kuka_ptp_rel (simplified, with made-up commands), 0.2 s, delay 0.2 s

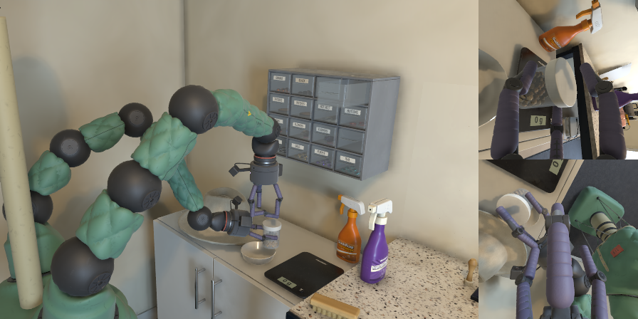R joints -10 34 -4 88 -22 68 50, 578 -151 243, 0 -1 -100, -50 -86 1, 73. L joints -20 45 20 101 0 -53 -109, 660 -118 146, 87 -43 -24, 22 -11 97, 65. Torso joints 182. Camera -207 -887 722, 65 70 -29, 74 -68 2

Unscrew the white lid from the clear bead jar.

R: PTP_REL {A1 -0.51, A2 1.00, A3 0.20, A4 -0.82, A5 -0.56, A6 -0.21, A7 0.26}
L: PTP_REL {A1 -0.64, A2 -0.74, A3 0.70, A4 1.17, A5 0.69, A6 -1.12, A7 -0.11}
L: GRIP(51.0)
